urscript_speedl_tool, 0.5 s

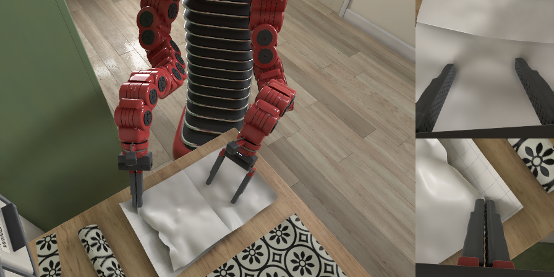R -186 749 312, -2 76 -64, -100 -3 0, 2. L 43 779 363, -42 75 -51, -77 0 64, 80. Camera 1595, 0 82 57, 100 0 0

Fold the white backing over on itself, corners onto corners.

speedl(in_tool([0.018, -0.005, -0.040, 0.00, 0.00, 0.00]), a=5) # right
rq_move(255) # right
speedl(in_tool([0.000, 0.000, 0.000, 0.00, 0.00, 0.00]), a=5) # left
rq_move(0) # left
